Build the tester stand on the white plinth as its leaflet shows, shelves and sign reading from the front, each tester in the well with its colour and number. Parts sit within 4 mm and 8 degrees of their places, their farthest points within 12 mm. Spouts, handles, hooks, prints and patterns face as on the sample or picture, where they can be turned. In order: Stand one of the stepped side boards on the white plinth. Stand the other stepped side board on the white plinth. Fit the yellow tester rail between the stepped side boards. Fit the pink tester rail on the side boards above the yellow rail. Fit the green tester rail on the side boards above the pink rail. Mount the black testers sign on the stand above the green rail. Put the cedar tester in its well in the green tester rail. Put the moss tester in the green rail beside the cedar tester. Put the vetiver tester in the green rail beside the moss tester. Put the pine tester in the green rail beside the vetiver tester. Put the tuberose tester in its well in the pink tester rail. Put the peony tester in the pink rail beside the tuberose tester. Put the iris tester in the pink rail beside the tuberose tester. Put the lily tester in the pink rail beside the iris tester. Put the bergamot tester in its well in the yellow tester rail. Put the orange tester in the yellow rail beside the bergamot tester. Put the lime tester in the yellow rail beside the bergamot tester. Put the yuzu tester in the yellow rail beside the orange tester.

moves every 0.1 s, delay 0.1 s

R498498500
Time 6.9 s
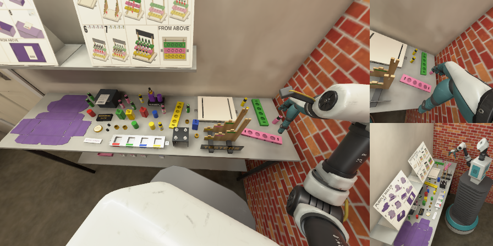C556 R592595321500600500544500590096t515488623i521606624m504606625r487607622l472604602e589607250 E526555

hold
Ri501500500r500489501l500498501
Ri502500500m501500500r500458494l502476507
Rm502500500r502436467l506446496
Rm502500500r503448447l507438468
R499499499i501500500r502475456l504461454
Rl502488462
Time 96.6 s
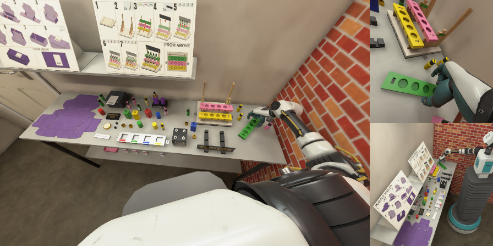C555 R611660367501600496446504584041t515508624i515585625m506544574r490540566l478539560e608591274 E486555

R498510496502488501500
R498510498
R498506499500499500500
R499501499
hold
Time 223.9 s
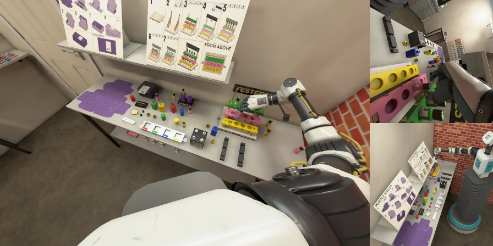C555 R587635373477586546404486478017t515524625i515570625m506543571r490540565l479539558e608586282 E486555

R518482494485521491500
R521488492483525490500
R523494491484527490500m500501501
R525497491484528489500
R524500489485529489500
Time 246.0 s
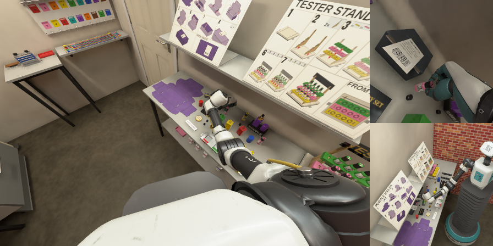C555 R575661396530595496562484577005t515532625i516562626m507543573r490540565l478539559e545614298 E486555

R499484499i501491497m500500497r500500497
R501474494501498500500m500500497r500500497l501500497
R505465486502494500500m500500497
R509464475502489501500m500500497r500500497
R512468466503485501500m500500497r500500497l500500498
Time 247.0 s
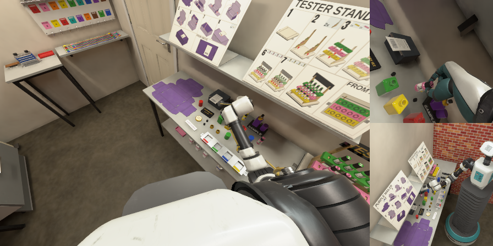C555 R583638370526595514525479595005t515532624i515561625m507544565r491540558l479540552e581619265 E486555

R499487460497481498500m500501498r499501499
R496490469496485498500
R495493479496489498500r499501499l500501500
R495496487497493499500
R497498494
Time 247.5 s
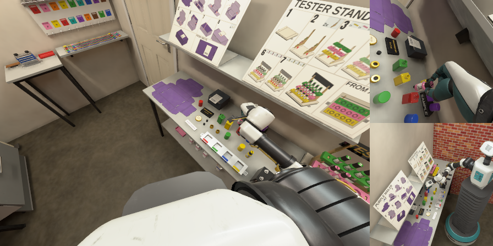C555 R582634356526595516500484599006t515532624i515561625m507545563r490542557l478541551e608598254 E486555

R498499499499499500500t500510497r500502499
hold
hold
hold
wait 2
R497499502
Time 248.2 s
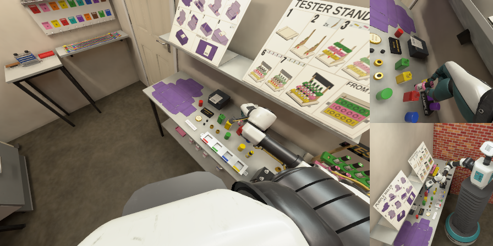C555 R582634355526595515500485599006t514532624i515561625m507545563r490543556l478541551e609596254 E486555

hold
hold
hold
hold
B502502494
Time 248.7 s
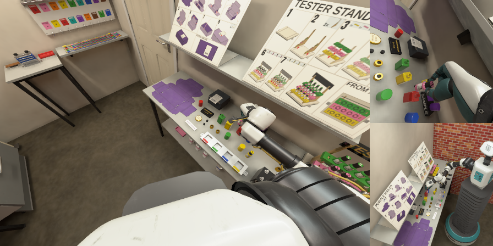C555 R581634356526595515500485599005t514532624i515561625m507545563r490543556l478541551e608598254 E486555

B504505483
B507508470
B511510460
R497499501 B514513450
B515516441
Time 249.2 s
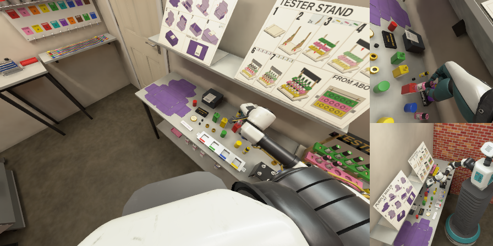C555 R581634356526595515500484599005t514532624i515561625m507545563r490543556l478541551e607598254 E486555

B517518433
B519518428
B521519423
B521520421
B521520422
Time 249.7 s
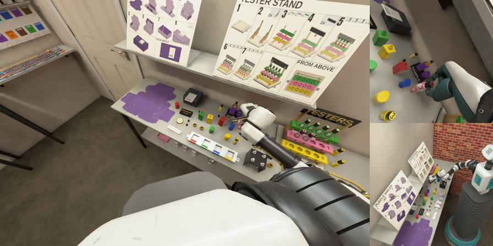C555 R581634356526595515500485599005t514532624i515561625m507545563r490543556l478541551e608597254 E486555

B520519426
B518518430
B516516436
B515514443
B512512453
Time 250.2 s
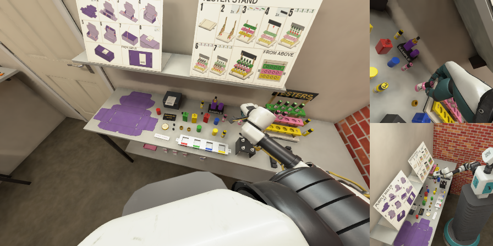C555 R582634356526595515500485599005t514532624i515561625m507545563r490543556l478541551e609597254 E486555

B509510463
Rt502509498 B506507475
B504503487
hold
hold
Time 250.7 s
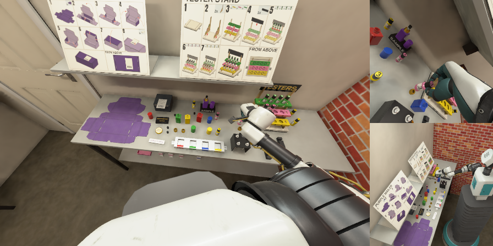C555 R582634356526595515500485599006t515532625i515561625m507545563r490543556l478541551e609597254 E486555

hold
hold
hold
hold
hold
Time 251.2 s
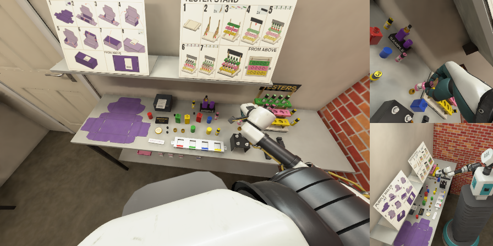C555 R581634356526595515500485599006t515532625i515561625m507545563r490543556l478541551e608598254 E486555

hold
R500499502
R506500507497498499500
R515501514494496498500
R528502522490492497500
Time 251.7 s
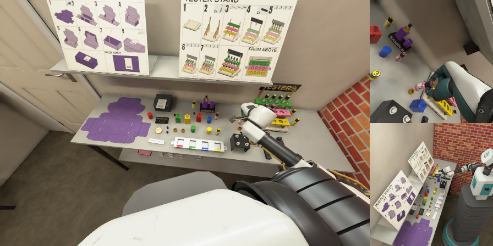C555 R584635358527596512497488599006t515532625i515561625m507545563r490543556l478541551e610594257 E486555

R539502527488490497500
R547499527487488498500
R551496524488488500500
R554493520490487501500
R554491515493487502500
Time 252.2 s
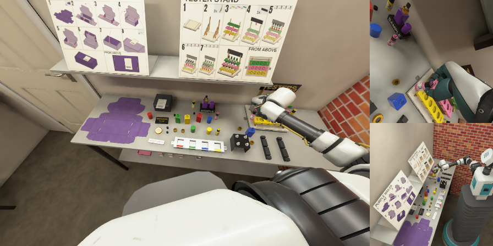C555 R608635369528596498477509597006t515532625i515561625m507545563r490543556l478541551e618574269 E486555

R555489510496487503500t500510497i501492498
R556488507498487504500
R555487505502486505500
R550488504506485505500
R544490506511486504500
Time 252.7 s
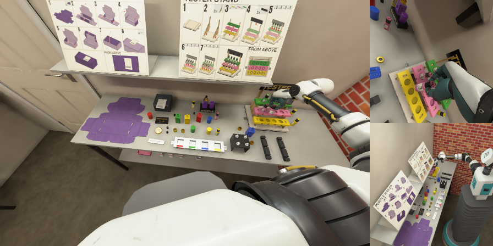C555 R636630374521598503455507589005t514533624i515562625m507545563r490543556l478541551e618568275 E486555

R534496510514488504500
R521504512515490504500
R510510512514492503500
R502513507
R499511502
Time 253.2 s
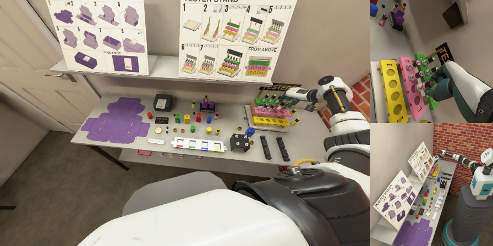C555 R646633380513596527442485580005t514533624i515562625m507545563r490543556l478541551e611576284 E486555

R498506498
hold
hold
R498497498501500500500
hold
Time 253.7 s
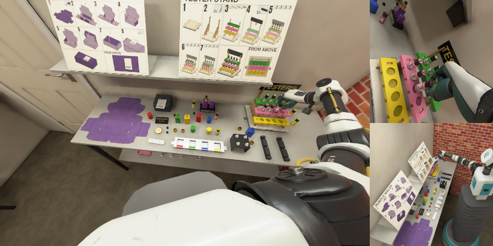C555 R646635380513595527442486580005t514533624i515562625m507545563r490543556l478541551e610577285 E486555

hold
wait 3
R498496496
R497496495
hold
hold
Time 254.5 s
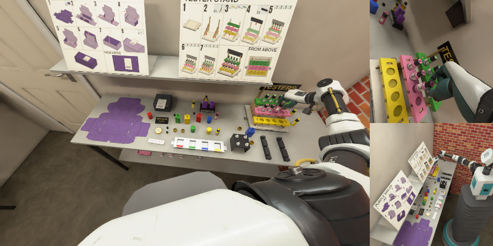C555 R646634380513595527442485580005t514533624i515562625m507545563r490543556l478541551e611576284 E486555

hold
R499498498499502501500
R499500497499504501500
R499503497499505501500
R499506497499504500500
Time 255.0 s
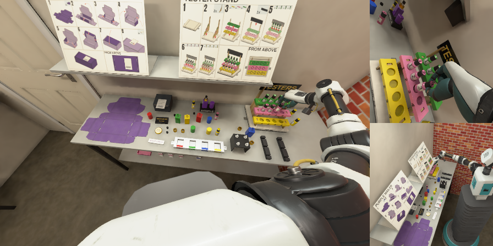C555 R647635379513596526446485583005t514533624i515562625m507545563r490543556l478541551e612577283 E486555

R498507498
R497507499
hold
R498500498
R498498497500500500500
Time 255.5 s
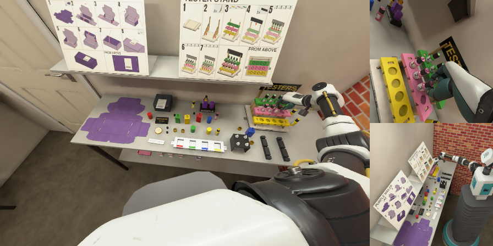C555 R647639379513596525447486584005t514533624i515562625m507545563r490543556l478541551e610579284 E486555

Rt502509498
R498498498
hold
hold
hold
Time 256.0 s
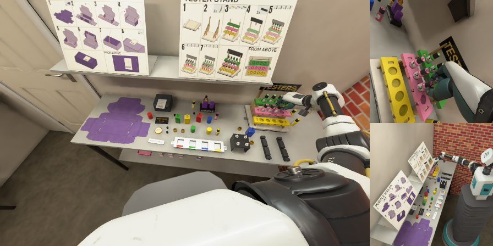C555 R647639379513596525447486584005t514533624i515562625m507545563r490543556l478541551e610579284 E486555

Rt501504499i501495499
Rt500499500i500499500
Rt500498500i500502500
Rt500496500i500504500
Rt501492500i500508500m500500502r500499502l500500502
Rm500497504r500500504l500499504
Rt501496500i500503500m499498508r500499504l500499503
